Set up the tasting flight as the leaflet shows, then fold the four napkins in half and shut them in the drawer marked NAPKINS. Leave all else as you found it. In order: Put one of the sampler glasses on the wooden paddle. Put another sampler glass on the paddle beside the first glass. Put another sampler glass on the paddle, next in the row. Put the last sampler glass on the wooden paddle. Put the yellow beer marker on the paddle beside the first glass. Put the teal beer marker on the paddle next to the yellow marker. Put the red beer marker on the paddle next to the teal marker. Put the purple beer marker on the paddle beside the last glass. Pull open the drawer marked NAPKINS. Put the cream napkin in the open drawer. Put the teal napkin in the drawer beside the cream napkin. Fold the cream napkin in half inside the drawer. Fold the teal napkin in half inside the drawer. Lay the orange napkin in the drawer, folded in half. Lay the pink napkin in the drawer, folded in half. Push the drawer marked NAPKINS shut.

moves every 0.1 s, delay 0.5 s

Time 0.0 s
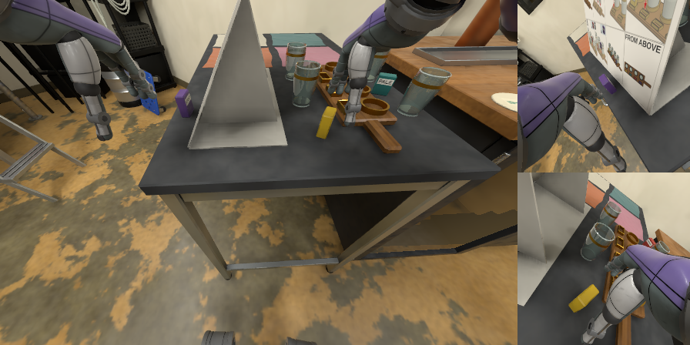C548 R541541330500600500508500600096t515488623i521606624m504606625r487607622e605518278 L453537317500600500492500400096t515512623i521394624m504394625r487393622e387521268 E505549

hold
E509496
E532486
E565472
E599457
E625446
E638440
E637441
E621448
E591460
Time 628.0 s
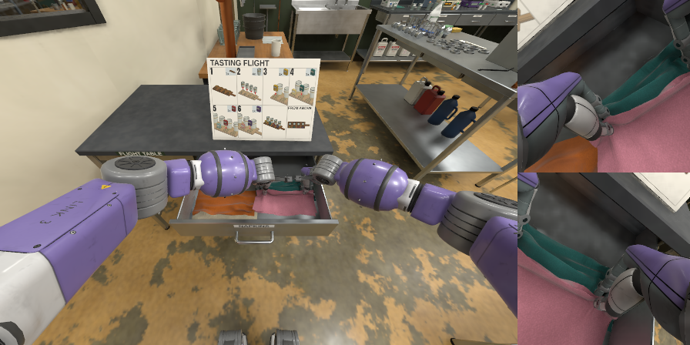C549 R550648355500599486500514599000t515534624i521547624m504545624r487547621e596570283 L509648354500599486500486401000t515464625i522450625m505452626r488453622e449567300 E500550

R500499500 L499500501m500504498
R500499501t500503499i500503501m500507502r499507501 L500499501t501493498i499500500m499496500r499493501
R500498501t500492500i500518502m500519502r499517502 L500498501t500507499i500485501m499485500r499483501
R500498501t500484500i500526501m499529501r499526501 L500498501t500517499i500479501m500475500r499471502
R500498501m501521500r501518500 L500498501t500521500i500477499m500480500r500479500
R500498502i499515499m501514499r502509498 L500498502t500514500m500486500r501490498
R500498502t500496500r501507499e499495504 L500498502m500493500r501496498
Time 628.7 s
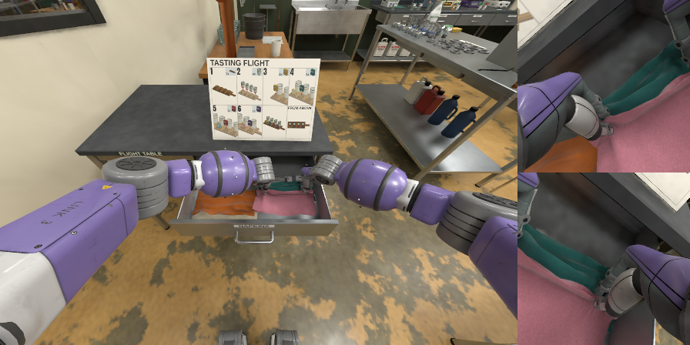C549 R550648355500599487500513599000t515534624i521547624m504545624r487547622e596570283 L509648354500599486500486401000t515464625i522450625m504452626r488453622e449567300 E500550

R500497502m500504500e499495504 L500498502t500501500
R500497502e500497503 L500497502
R500498502499500500500e499500502 L500497502
R500497502 L500497502
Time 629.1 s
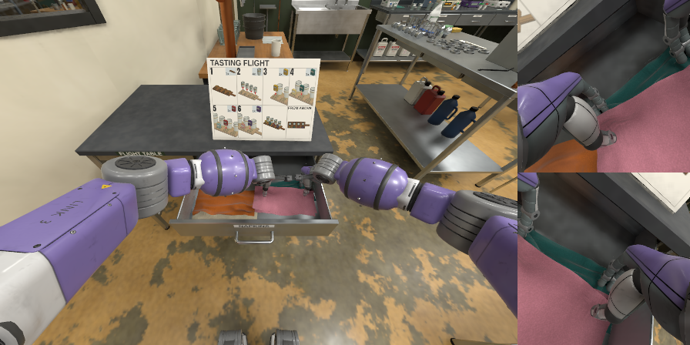C549 R550648356500599487500513599039t515519624i521573626m504573625r487571622e595570284 L509647355500599486500486401039t515482624i521426625m504428626r487426622e449566301 E500550

R500497502 L500497502
hold
hold
hold
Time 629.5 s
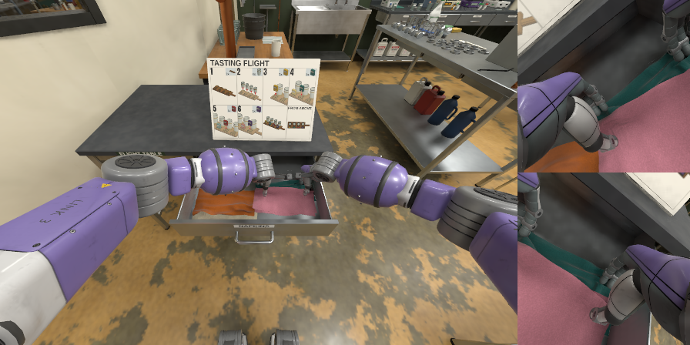C549 R550646357500599486500514599044t515517624i521576625m504577625r487577622e595568285 L509646355500599486500486401044t515483624i521424625m504424626r487424621e449566301 E500550

R500494500501500500500 L500494499
R500487498502500500500 L499487498501500500500
R499479496503500500500 L498479497503500500500
R498475494504500500500 L497474495504500500500e485486504
R498472491505500500500 L494471492504500500500
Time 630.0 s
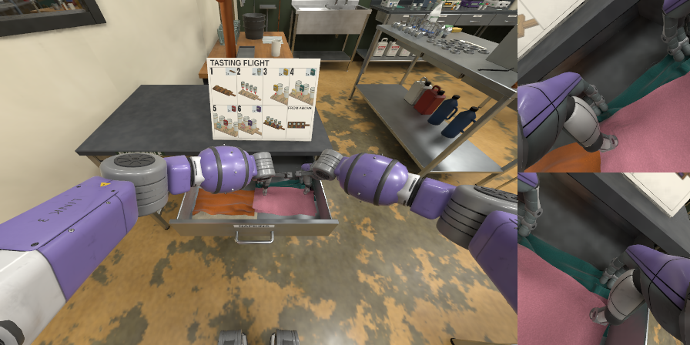C549 R550646357500599486500514599044t515517624i521576625m504577625r487577622e595568285 L509646356500599486500486401044t515483624i521424625m504424626r487424621e450565301 E500550

R498471486506500500500 L491470489504500500500
R497470481508500500500 L487469485503500500500
R496470478510500500500 L484469483503500500500
R494473474510500500500e517492485 L482470483503500501500e473483497
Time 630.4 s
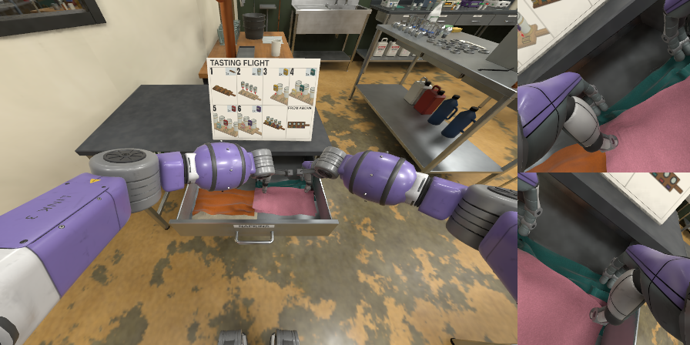C549 R549640356500599489500511599044t515517624i521576625m504577625r487577622e598567284 L509639355500599489500489401044t515483624i521424625m504424626r487424621e447563302 E500550

R492476471510500500500 L480470482503500501500e472482496
R487484467512500500500 L475472482504500500500e469484492
R482491463514500500500 L468476481503500500500e464486487
R478496459515499500500 L461480481503500500500e460487482
